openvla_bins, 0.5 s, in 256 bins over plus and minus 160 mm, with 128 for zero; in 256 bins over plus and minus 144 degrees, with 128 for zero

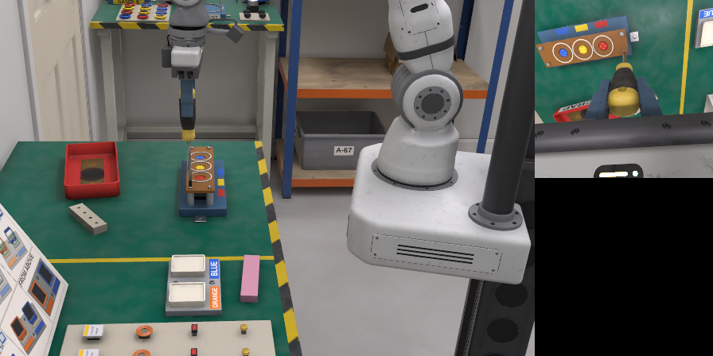R -146 -133 1284, -5 89 45, 1 45 -89, 31. Base. Camera 691, 4 -89 -45

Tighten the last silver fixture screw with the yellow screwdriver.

129 126 129 127 144 136 1 128 128 128
